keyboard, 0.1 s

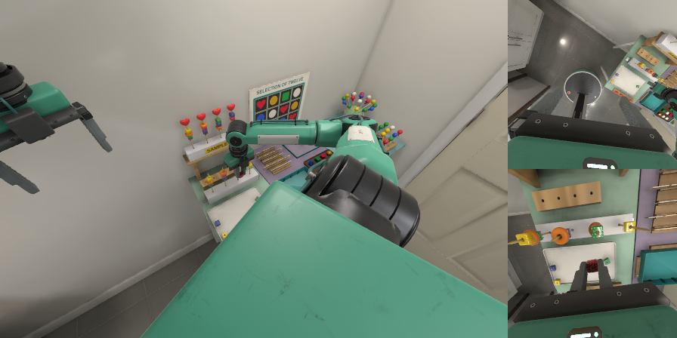R -55 613 511, -1 100 0, 80 1 59, 20. L -323 248 230, 0 100 0, 59 0 80, 110. Camera 775, 0 75 66, 100 0 0

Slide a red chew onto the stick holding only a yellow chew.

R> d8 r13 w19 e1 x2
